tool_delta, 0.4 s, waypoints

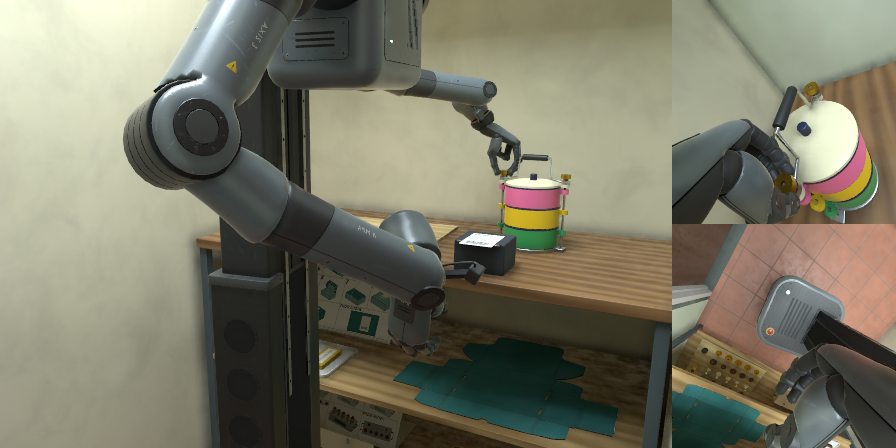R 157 358 879, 46 36 81, -38 91 -18, 35, tips 17 21 124, 26 72 125, 6 73 124, -15 73 121. L 459 199 1589, -1 100 -2, -100 -2 -8, 17, tips 16 -30 123, 25 -64 124, 6 -64 124, -13 -42 57. Base. Camera 1244, 0 21 98, 100 1 0

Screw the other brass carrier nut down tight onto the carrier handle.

R500500500500500500499t500500500i500500500m500500500r500500500 L500500501500500434506t501503500i500497500m500497500r500501501 B500500500
